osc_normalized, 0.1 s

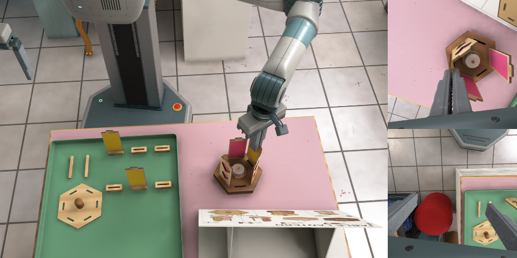R 495 -167 1149, 0 0 -100, 0 100 0, 128. L 552 545 975, 0 0 -100, 64 -77 0, 3. Base. Camera 1227 446 2055, -55 -7 -83, -11 99 -1

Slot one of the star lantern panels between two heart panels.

[0.000, 0.000, 0.000, 0.000, 0.000, 0.000, -1.00, 0.006, -0.006, 0.000, 0.014, -0.011, 0.000, 1.00, 0.000, 0.000, 0.000]
